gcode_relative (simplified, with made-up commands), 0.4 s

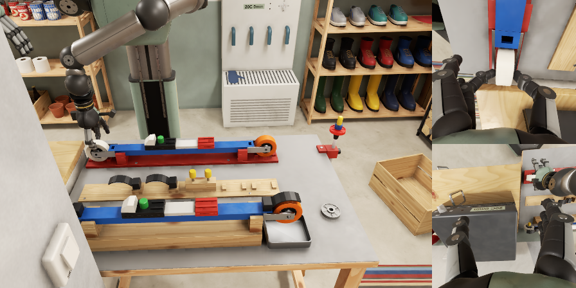R 503 -319 450, 0 0 -100, 0 100 0, 126, tips 0 -75 145, 23 74 147, 0 74 147, -23 74 147. L 475 -137 88, 0 1 -100, 100 -1 0, 28, tips 0 24 144, 23 -78 145, 0 -21 146, -23 -82 144. Base. Camera 1441 266 768, -81 3 -59, 4 100 -2

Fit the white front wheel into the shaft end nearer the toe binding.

T2 G91 G1 X0.1 Y0.8 Z12.2 A0.0 B0.0 C0.0 S47.2
T2 M100 (thumb) 0.0 11.2 0.8
T2 M100 (index) 0.0 -19.4 -11.1
T2 M100 (middle) 0.0 -9.1 0.4
T2 M100 (ring) 0.0 -16.0 -11.1
